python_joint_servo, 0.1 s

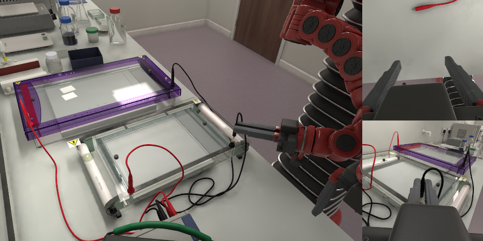R joints -20 37 -31 -11 -43 -37 129, 590 43 141, 59 -80 -14, -80 -59 1, 7. L joints 68 37 -30 5 20 -39 1, 621 350 148, 0 0 -100, 0 -100 0, 80. Torso joints 647. Camera 1010 407 589, -43 -65 -63, -86 52 5
right.servo_j([-0.348, 0.650, -0.539, -0.197, -0.749, -0.645, 2.244])
right.gripper.move(0.007)
left.servo_j([1.190, 0.644, -0.527, 0.084, 0.357, -0.688, 0.011])
left.gripper.move(0.080)
torso.move(0.647)

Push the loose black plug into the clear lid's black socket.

right.servo_j([-0.362, 0.649, -0.530, -0.202, -0.753, -0.644, 2.258])
right.gripper.move(0.000)
